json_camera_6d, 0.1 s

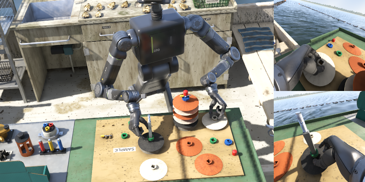R 53 229 2002, 65 74 18, -49 59 -64, 29, tips 16 16 124, 15 78 125, 6 44 74, -10 42 64, -22 39 59. L 436 145 2114, -30 95 -4, -87 -25 42, 14, tips 15 -25 124, 15 -65 126, 6 -44 70, -10 -40 62, -21 -40 56. Base. Camera 1538, -8 -77 -64
{"right": {"position": [0.053, 0.229, 2.002], "rotation": [0.580, -0.322, -0.749, -0.494, 0.592, -0.637], "gripper": 0.029, "thumb": [0.016, 0.016, 0.124], "index": [0.015, 0.078, 0.125], "middle": [0.006, 0.044, 0.074], "ring": [-0.010, 0.042, 0.064], "little": [-0.022, 0.039, 0.059]}, "left": {"position": [0.436, 0.145, 2.114], "rotation": [-0.386, -0.161, -0.908, -0.873, -0.254, 0.416], "gripper": 0.014, "thumb": [0.015, -0.025, 0.124], "index": [0.015, -0.065, 0.126], "middle": [0.006, -0.044, 0.070], "ring": [-0.010, -0.040, 0.062], "little": [-0.021, -0.040, 0.056]}, "base": [0.000, 0.000, 0.000]}

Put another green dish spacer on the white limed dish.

{"right": {"position": [0.017, 0.216, 2.020], "rotation": [0.563, -0.304, -0.769, -0.531, 0.580, -0.618], "gripper": 0.030, "thumb": [0.016, 0.016, 0.124], "index": [0.015, 0.078, 0.125], "middle": [0.006, 0.044, 0.073], "ring": [-0.010, 0.041, 0.065], "little": [-0.022, 0.039, 0.059]}, "left": {"position": [0.431, 0.133, 2.071], "rotation": [-0.397, -0.165, -0.903, -0.865, -0.264, 0.428], "gripper": 0.001, "thumb": [0.016, -0.032, 0.122], "index": [0.016, -0.057, 0.124], "middle": [0.006, -0.044, 0.067], "ring": [-0.010, -0.040, 0.059], "little": [-0.021, -0.040, 0.054]}, "base": [0.000, 0.000, 0.000]}
